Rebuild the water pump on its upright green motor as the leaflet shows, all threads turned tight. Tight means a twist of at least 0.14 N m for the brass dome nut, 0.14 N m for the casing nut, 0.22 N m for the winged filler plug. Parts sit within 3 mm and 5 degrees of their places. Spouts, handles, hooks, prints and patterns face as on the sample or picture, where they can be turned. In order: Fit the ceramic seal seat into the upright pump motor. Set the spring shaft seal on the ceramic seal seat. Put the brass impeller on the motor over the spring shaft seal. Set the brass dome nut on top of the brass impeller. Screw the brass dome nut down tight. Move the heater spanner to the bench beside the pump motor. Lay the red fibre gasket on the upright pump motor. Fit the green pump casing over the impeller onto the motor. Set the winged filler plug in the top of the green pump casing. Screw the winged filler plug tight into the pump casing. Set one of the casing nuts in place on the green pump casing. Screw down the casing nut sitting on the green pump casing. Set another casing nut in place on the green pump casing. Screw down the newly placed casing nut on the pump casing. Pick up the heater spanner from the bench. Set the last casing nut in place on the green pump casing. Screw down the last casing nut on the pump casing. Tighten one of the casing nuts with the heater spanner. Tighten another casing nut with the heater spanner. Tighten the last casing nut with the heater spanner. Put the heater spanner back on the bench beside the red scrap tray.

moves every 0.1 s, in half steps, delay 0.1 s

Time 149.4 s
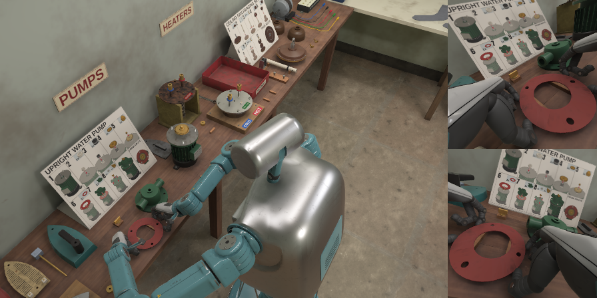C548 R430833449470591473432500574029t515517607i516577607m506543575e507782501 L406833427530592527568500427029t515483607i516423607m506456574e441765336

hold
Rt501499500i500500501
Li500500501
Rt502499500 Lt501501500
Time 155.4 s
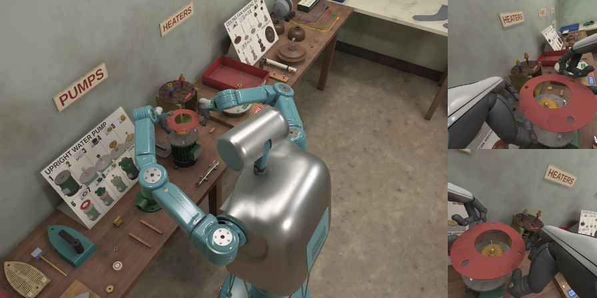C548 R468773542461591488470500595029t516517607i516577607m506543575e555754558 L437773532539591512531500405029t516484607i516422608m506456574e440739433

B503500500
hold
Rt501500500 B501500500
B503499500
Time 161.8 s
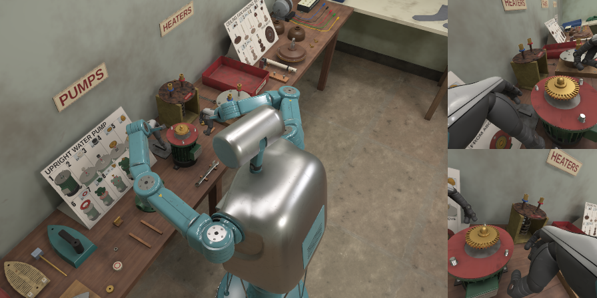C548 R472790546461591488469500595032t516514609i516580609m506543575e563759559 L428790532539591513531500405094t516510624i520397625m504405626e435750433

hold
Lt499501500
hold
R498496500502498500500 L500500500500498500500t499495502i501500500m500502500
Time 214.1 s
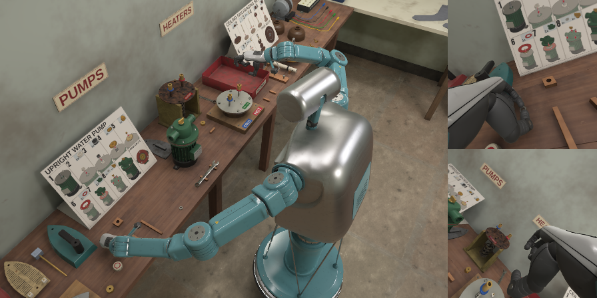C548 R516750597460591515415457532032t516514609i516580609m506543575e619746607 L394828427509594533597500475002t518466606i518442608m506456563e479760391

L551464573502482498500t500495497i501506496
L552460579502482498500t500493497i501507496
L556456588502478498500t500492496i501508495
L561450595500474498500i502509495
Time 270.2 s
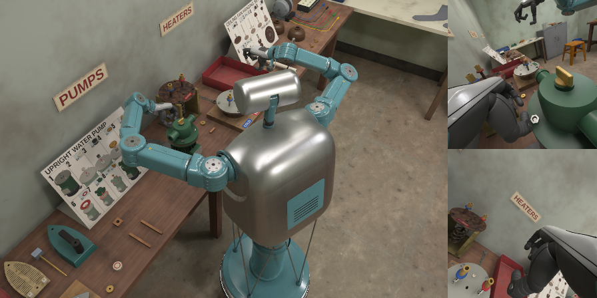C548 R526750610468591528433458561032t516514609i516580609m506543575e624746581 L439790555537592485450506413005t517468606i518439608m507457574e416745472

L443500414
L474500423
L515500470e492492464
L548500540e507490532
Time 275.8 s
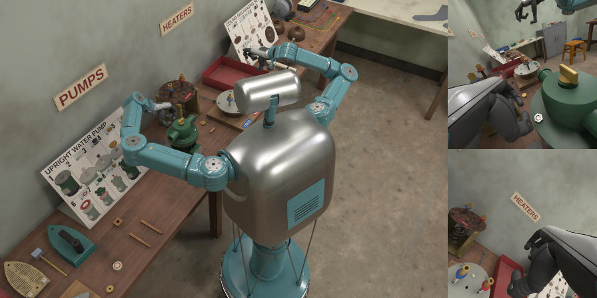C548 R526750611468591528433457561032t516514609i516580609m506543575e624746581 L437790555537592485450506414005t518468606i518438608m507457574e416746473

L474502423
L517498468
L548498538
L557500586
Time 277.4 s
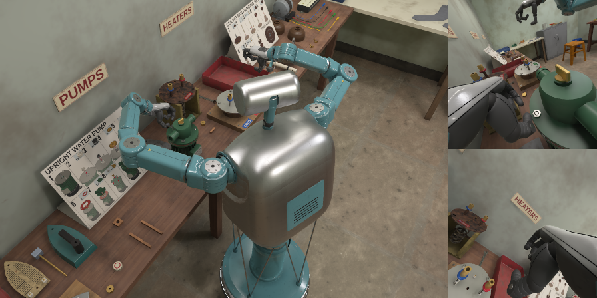C548 R525750610469591529433458561032t516514609i516580609m506543575e624746581 L436790554537592485450506414007t518470608i518438608m507457574e416745472

L476492462t500498499
hold
L500500500t500501500
Lt500501500
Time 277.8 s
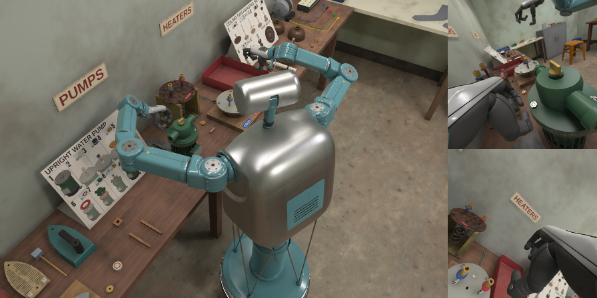C548 R526750610468590529433457561032t516514609i516580609m506543575e624746581 L433790550537592486450506413004t518467606i518438608m507457574e414745468

hold
L500500500
hold
hold
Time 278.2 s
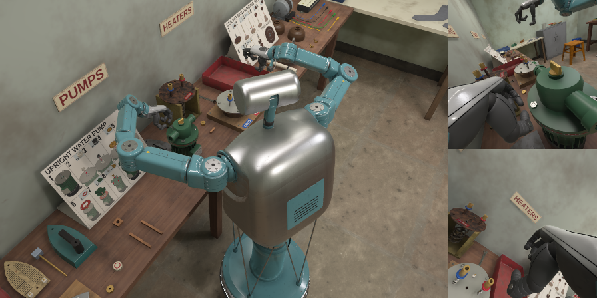C548 R525750610468591528433458561032t516514609i516580609m506543575e624746581 L433790550537592486450506413005t518468606i518438608m507457574e414745467

L491480505
L482456509500496502500
L485438508499478508500e497460483
L493432503497458516500e493440454
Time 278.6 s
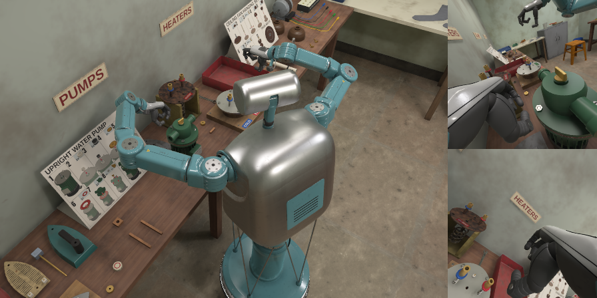C548 R525750610468591528433458561032t516514609i516580609m506543575e624746581 L431784551536592486453505412005t518468606i518438608m507457574e415744469

L505434497499446520500
L515442492498442522500
L532450489498440522500
L547450485499440520500
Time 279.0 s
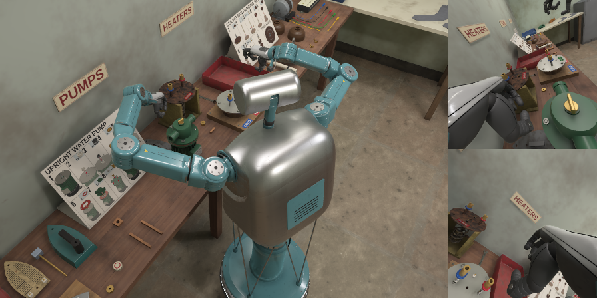C548 R525750610468591528433458561032t516514609i516580609m506543575e624745580 L432771550524597497490499400005t518468606i518438608m507457574e414731458

L568450479499442520500
L583452475499442520500e534414502
L581458477499442520500e545408520
L568466481499444518500e553414537
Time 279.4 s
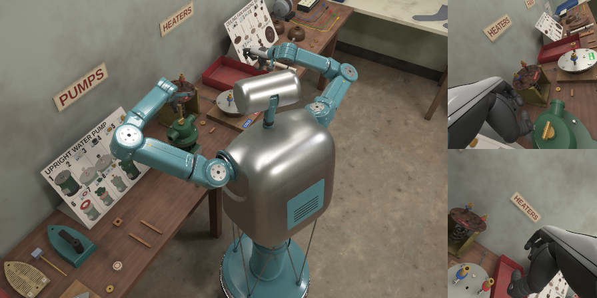C548 R525750610468591528433458561032t516514609i516580609m506543575e624746581 L446760546509600504532501405005t518468606i518438608m507457574e418714453

L542480489500456514500
L521492495498468510500
L506500499499482506500
hold
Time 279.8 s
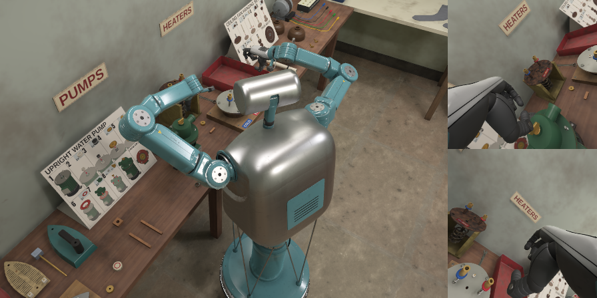C548 R525750610469591528433458561032t516514609i516580609m506543575e624745581 L454757544497600504558505419005t518468606i518438608m507457574e427701460

hold
hold
Lt500501501i500499502m499500501
L500500500t500508509i498490511m499499511
Lt500522517i499475517m498485535
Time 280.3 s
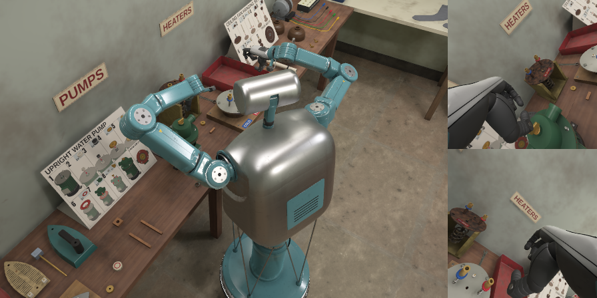C548 R525750610468591528433458561032t516514609i516580609m506543575e624745581 L454757544496600505559506419005t518468606i518438608m506457574e428700461

Lt500536516i502463514m498463547
Lt499534509i507468506m499442539
Lt499523501i504482499m500456518
Lt498512498i505493498m502472502
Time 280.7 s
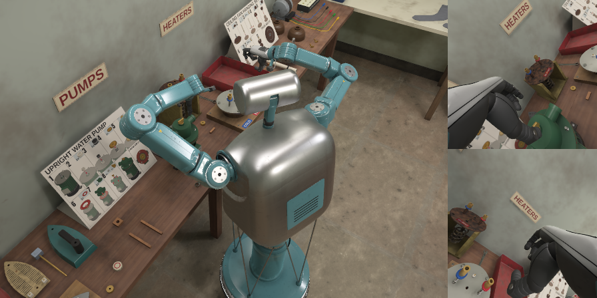C548 R525750610468591528433458561032t516514609i516580609m506543575e624745580 L454757544496600504559506419072t518500625i519401626m504425622e428700461

Lm502487499
hold
hold
B499499501
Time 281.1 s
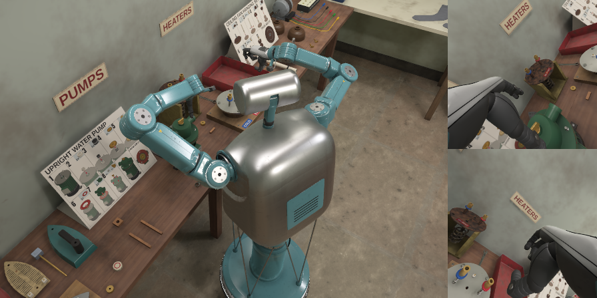C548 R525750610468591528433458561032t516514609i516580609m506543575e624745580 L454757544496600504559506419096t516512623i523398625m506395625e428700461

B496494508
B490484522
B482471538
B476460552
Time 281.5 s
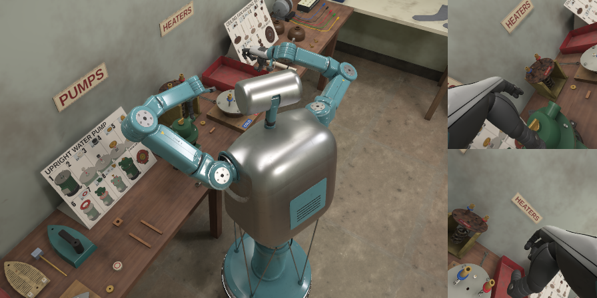C548 R524750610468591527431458559032t516514609i516580609m506543575e624745583 L454757541497600504561506421096t515512623i524397625m506394625e432700458

B473453561
B471450565
B471451565
B473455560
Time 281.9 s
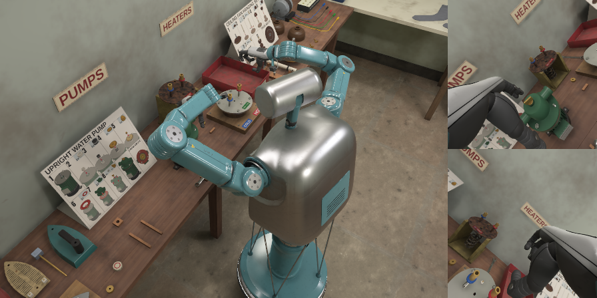C548 R521750606463591521422458546032t516514609i516580609m506543575e624745597 L465757525496600504574506433096t515512623i524397625m506394625e457700439

B478462551
B484472538
B490484522
hold
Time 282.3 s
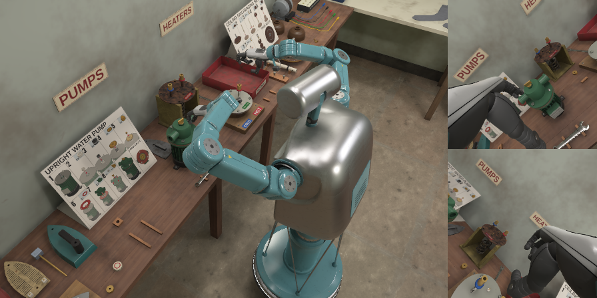C548 R519750602460591515416457533032t516514609i516580609m506543575e622745610 L476757514495600503584506446096t515512623i524397625m506394625e482700427

hold
hold
hold
L502498500
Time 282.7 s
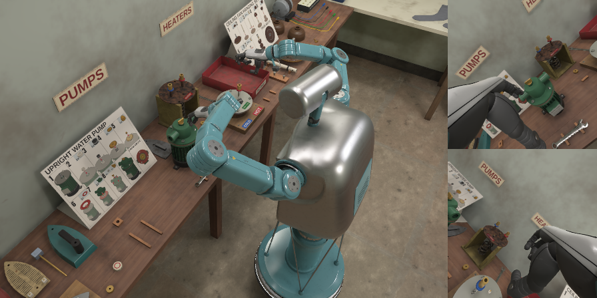C548 R518750601460591515415458532032t516514609i516580609m506543575e621745611 L476757512495600503585506447096t515512623i524397625m506394625e484700427

hold
hold
hold
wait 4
L500526500t500491501i500502500m500504500
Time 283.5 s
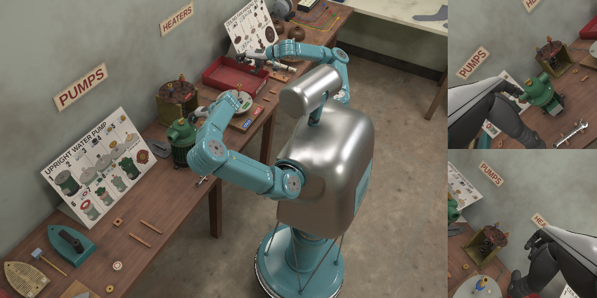C548 R518750601460591515415458532032t516514609i516580609m506543575e621745611 L477757513495600503585506447096t515512623i524397625m506394625e484700427

L500556500t500486501i500508500m500510500
L500590500t500484501i500509500m500512500
L500614502t499487500m500512500e471540528
L500630502t499487500i500508499m500512500e469550540
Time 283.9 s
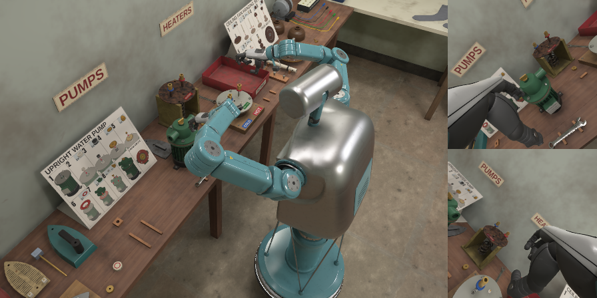C548 R518750601460591515415458532032t516514609i516580609m506543575e621745611 L477768512495600503585506447081t516500624i523406626m506403625e481704429

L500634500t500486500i500510499m500512500e467560541
L500634500t500486500i500511500m500512500e467570541
L500630500t500488500i500512500m500512500e469578542
L500614500t500491500i500512500m500512500
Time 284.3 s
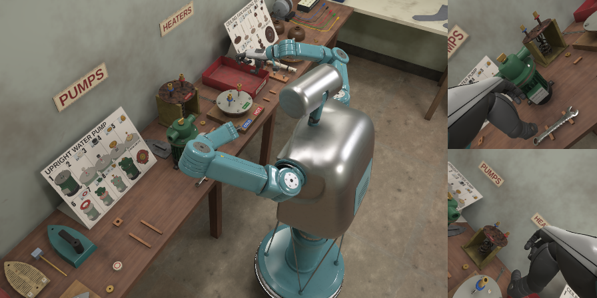C548 R518750601460591515415458532032t516514609i516580609m506543575e621745611 L477796513495600503585505447052t515484624i523416625m506417625e474716438

L500592500500502500500t500492500i500512500m500512500e479584515
L500558500t500492500i500512500m500512500e486564500
L500532500t500501500i500501500m500501500e494534501
Lt501495499i500503499m500503499
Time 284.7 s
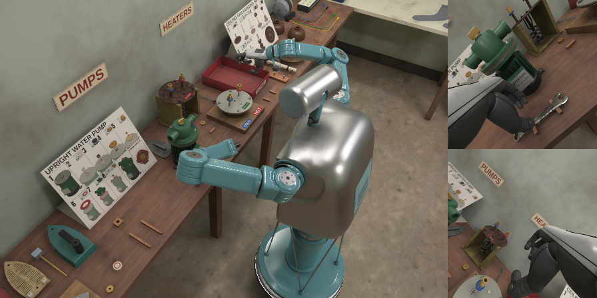C548 R518750601460591515415457532032t516514609i516580609m506543575e621745611 L477816513495600503584505446028t515474624i523431626m506432625e470733442

L500504500t500498500i500504500m500503500
Lt500497499i500503499m500503499
Lt501492498i500505499m500505499
Lt500499500i500502500m500502500
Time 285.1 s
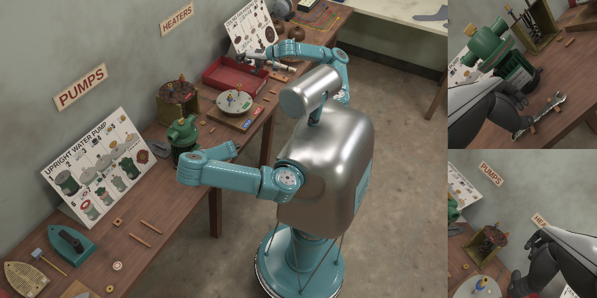C548 R518750601460591515415458532032t516514609i516580609m506543575e621746611 L477817513495600503584505446021t515471624i523435625m506435625e470734442

Lt500498500i500501500m500501500
Lt499504501i500499501m500500501
Lt500501500
Lt500494498i500503499m500504499
Lt500500501i500501500m500501500
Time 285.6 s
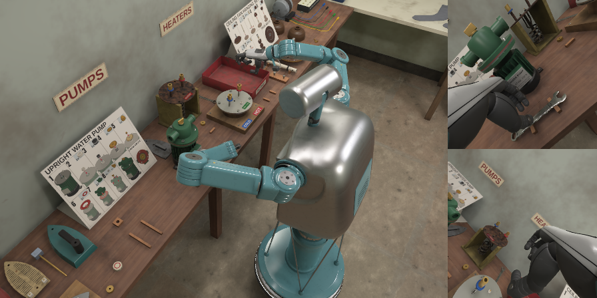C548 R518750601460591515415458532032t516514609i516580609m506543575e621746611 L477817513495600503584505446018t515469624i523436625m506437625e470734442

Lt500495499i500503499m500503499
Lt500503502i500499501m500498501
hold
L498500500
Lt500502500
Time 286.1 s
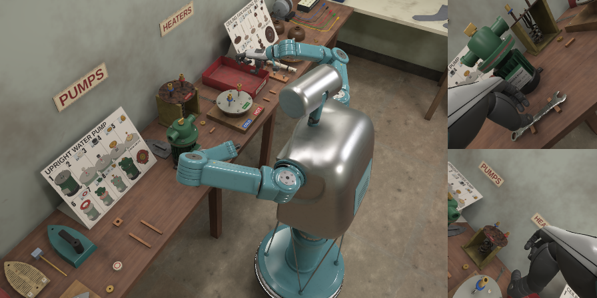C548 R518750601460591515415458532032t516514609i516580609m506543575e621746611 L477817513495600503584505446016t515469625i523437625m506438625e470734442

hold
hold
L503514507500498500500
L504528511500496500500
L506538511500496498500
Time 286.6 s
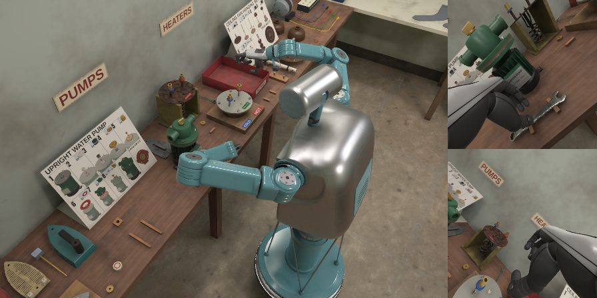C548 R518750601460591515415458532032t516514609i516580609m506543575e621746611 L477819514495600503585505447017t515470624i523437626m506438625e470735443

L506542511500496498500
L505534507
L502524502e502512512
L500512500
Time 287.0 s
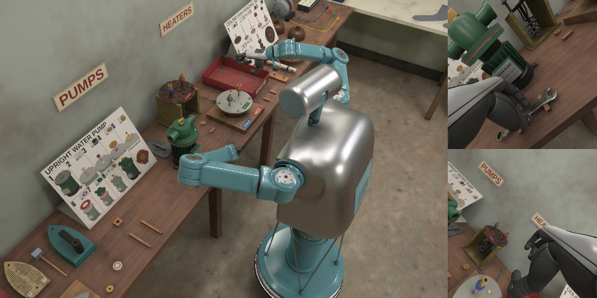C548 R518750601460591515415458532032t516514609i516580609m506543575e621746611 L478827515496600502586505449018t515470624i523437626m506438625e469741447

hold
hold
L500500500t500497500i500503500m500503500
Lt500495500i500505500m500505500
Lt500495500i500506500m500505500
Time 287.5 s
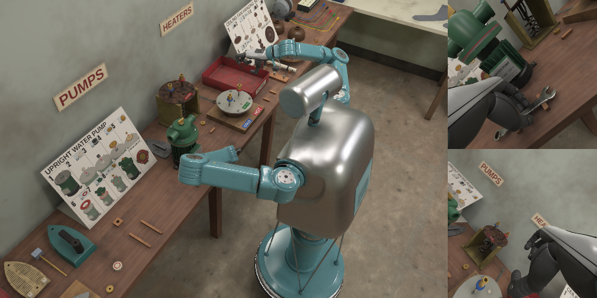C548 R518750601460591515415458532032t516514609i516580609m506543575e621745611 L478828515496600503586505449015t515468624i524438626m506439625e470742448

Lt500495500i500506500m500505500
Lt500498499i500501499m500501499
Lt501490497i499504498m500504498
Lt501482494i499507497m500507496
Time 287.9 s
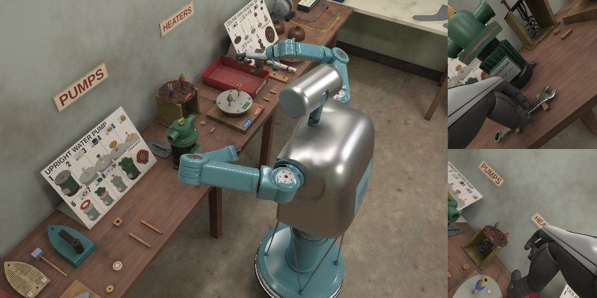C548 R518750601460591515415458532032t516514609i516580609m506543575e621745611 L478828515496600503586505449011t515467625i524441626m506441626e470742448

Lt502478491i498510496m499510495
Lt502479492m499510495
Li498511496m499511495
hold
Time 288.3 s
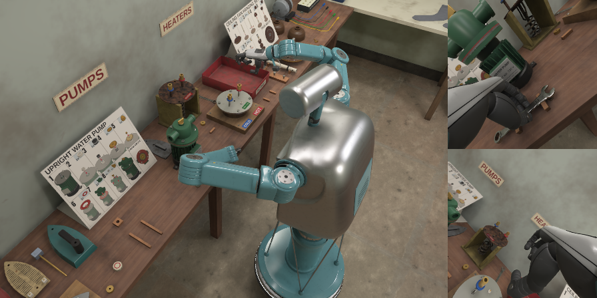C548 R518750601460591515415458532032t516514609i516580609m506543575e621745611 L478828515496600503586505449008t516465624i523441625m506442625e470742448

hold
R494514487494500497500t501505498i501494499 L500492500
R486530471489502494500t501511498i501489499 L502482500
R476552449487502494500t501511498i501489499 L507474495
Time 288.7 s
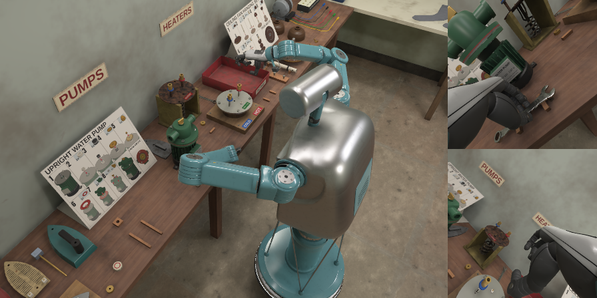C548 R518752599461591512415460533029t516516608i516577609m506543575e621746611 L478827515496600503586505449008t516465624i524442625m506442625e470741448

R467568430487502496500t501510499i501494499 L512464490
R463580419487502494500t501505500i501497500 L499442482
R463584417485502493500t500499499i501495498m500500498 L480420472e504440450
R463584417485500493500t499493500i500498500m500500499 L465404466e509428431
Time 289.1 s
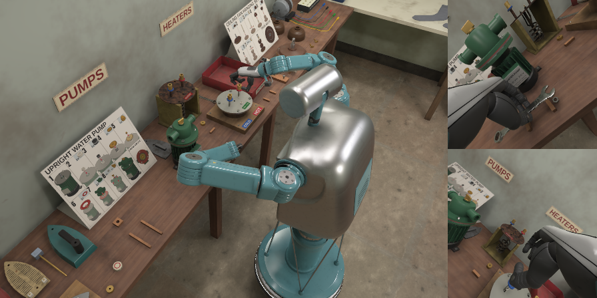C548 R511767584466594503414467538013t517527607i517568608m506543575e609751611 L478817512496600503586505449008t516465624i524442625m506442625e470736444

R463584417483500493500t500499500i500498500 L456398462e515432419
R461586417483502493500t501503500m500500501 L452396462e522442414
R461586417483502493500t501504500 L450396461e526450413
R463584417481502493500t500502499i500497499 L450396461e530460418
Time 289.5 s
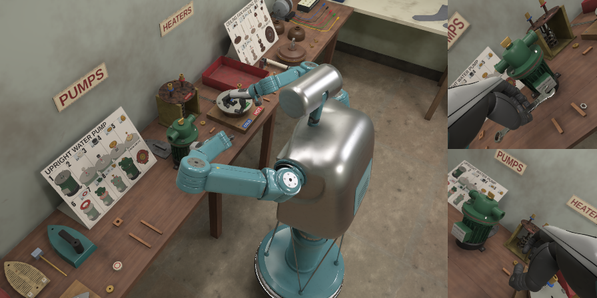C548 R502785566470595492413476543013t517526607i518566608m506543574e593761608 L469795504496600503586505449008t516465624i524442625m506442625e472722427

R463584417481502491500t501509497i502490496m500500498 L449394463e532466428
R463586417483502493500t500501500i500498500m500501500 L449394463
R463586417485502493500t500500501i500503501m500500501e445552450 L449396463
R463586419487502494500i499506502 L452398462
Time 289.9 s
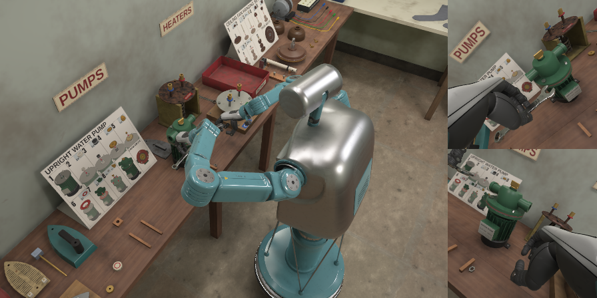C548 R495804547476595479412488546006t518531605i518561606m506544573e579774600 L458773497496600503586505449008t516465624i524442625m506442625e479715411

R464584423487502496500 L453402464
R474578439485500495500 L462420471
R482564461485500493500 L471440479e504502488
R491542482488502496500 L484464487e499506496
